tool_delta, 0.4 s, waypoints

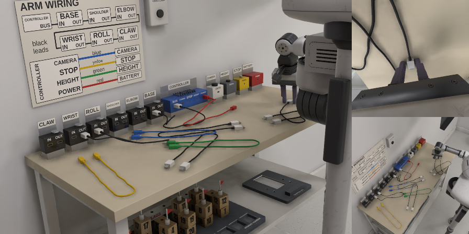R 401 445 1496, 12 97 21, -88 0 48, 27. Base. Camera 460, -2 31 95, 100 6 0

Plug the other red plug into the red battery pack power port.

R496501485500500500497 B500500500
